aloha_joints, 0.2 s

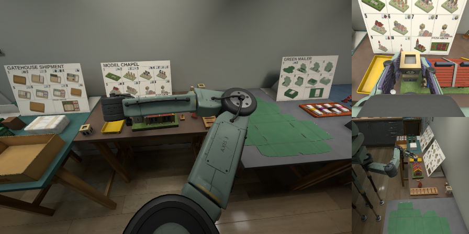R joints 42 104 -79 133 50 -88 90, 739 162 992, 84 4 -53, 5 -100 0, 44. Torso joints 611. Base. Head -5 43. Camera 239 -7 1346, 73 -7 -68, -9 -100 0
[0.740, 1.810, -1.377, 2.314, 0.868, -1.537, 1.575, 0.36, 0.611, 0.000, 0.000, 0.000, -0.089, 0.746]

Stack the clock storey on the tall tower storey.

[0.738, 1.801, -1.392, 2.319, 0.851, -1.536, 1.582, 0.28, 0.611, 0.000, 0.000, 0.000, -0.089, 0.746]
